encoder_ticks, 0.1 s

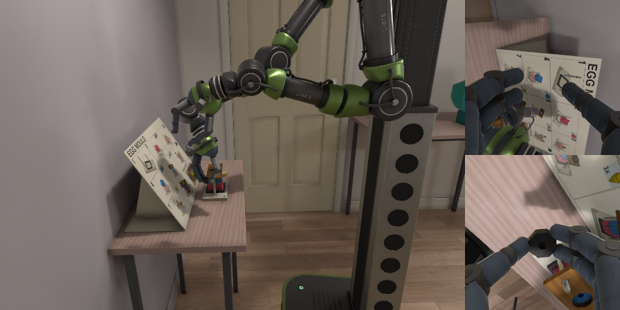R joints -32 34 39 31 -95 52, 503 110 922, 5 1 -100, 92 -40 5, 20, tips 0 -20 145, 12 16 147, -12 17 146. L joints 9 -20 127 15 -35 163, 509 269 1124, 55 4 -83, 83 -3 55, 39, tips 0 29 146, 12 -27 147, -12 -27 147. Torso joints 829. Camera 243 1057 1362, 16 -92 -35, -99 -16 -4
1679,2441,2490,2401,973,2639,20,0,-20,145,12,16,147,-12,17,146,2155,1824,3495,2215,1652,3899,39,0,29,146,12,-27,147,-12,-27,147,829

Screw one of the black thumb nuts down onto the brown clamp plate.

1669,2478,2439,2270,870,2377,5,0,-9,141,12,6,143,-12,8,143,2155,1824,3495,2215,1651,3899,39,0,29,146,12,-28,147,-12,-28,147,829
